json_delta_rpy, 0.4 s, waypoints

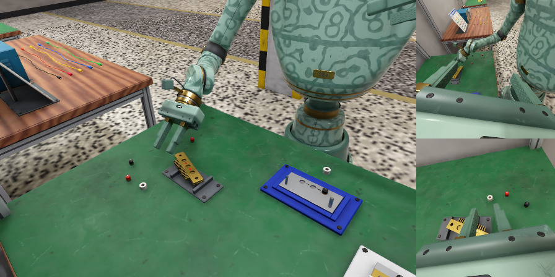R 554 -303 79, 84 -6 -54, -8 -100 -1, 33. L 376 107 375, -22 -89 -40, -89 35 -30, 110. Camera 977 81 489, -70 -42 -58, -48 88 -6

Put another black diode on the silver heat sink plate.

{"right": {"position": {"x": 17.6, "y": -92.4, "z": -26.3}, "rotation": {"roll": -0.4, "pitch": 0.7, "yaw": -11.8}}, "left": {"position": {"x": 0.0, "y": -0.2, "z": -0.1}}}
